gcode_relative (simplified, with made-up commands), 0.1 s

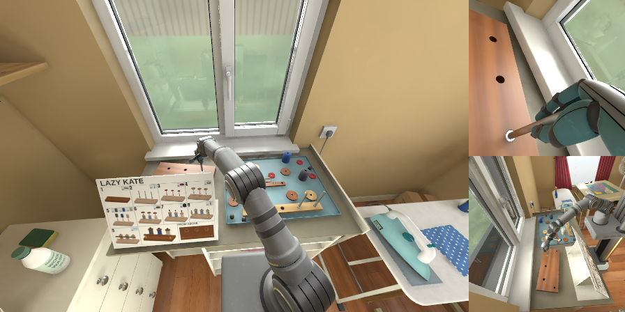R 618 298 106, -1 -2 -100, 88 48 -1, 1, tips 13 32 104, 18 50 105, 3 43 104. Base. Camera 22 154 716, 72 -5 -69, -6 -100 0

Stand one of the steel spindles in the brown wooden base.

G91 G1 X0.0 Y0.1 Z-0.4 A0.0 B0.0 C0.0 S0.0
M100 (thumb) -0.7 -2.3 0.9
M100 (index) 0.3 2.4 0.9
